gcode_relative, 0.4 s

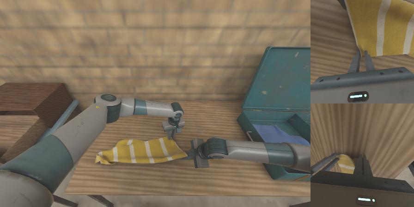R 438 -172 32, 25 31 -92, -97 0 -26, 3. L 583 -108 16, 1 1 -100, -31 95 1, 18. Base. Head 0 42. Camera 139 -2 725, 74 0 -67, 0 -100 0

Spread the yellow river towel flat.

T1 G91 G1 X0.0 Y0.0 Z0.0 A0.0 B0.0 C0.0 S0.0
T2 G91 G1 X-0.1 Y-0.8 Z-0.6 A-0.2 B0.1 C0.0 S6.2
